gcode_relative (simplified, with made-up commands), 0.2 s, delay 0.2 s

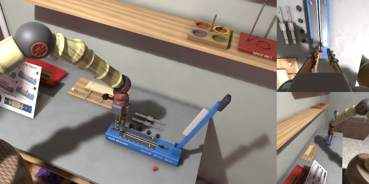R 553 -347 125, 0 -1 -100, -100 -7 0, 30. Base. Camera -146 -684 1081, 69 25 -68, 42 -90 9

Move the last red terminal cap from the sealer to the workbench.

G91 G1 X0.5 Y1.1 Z-0.5
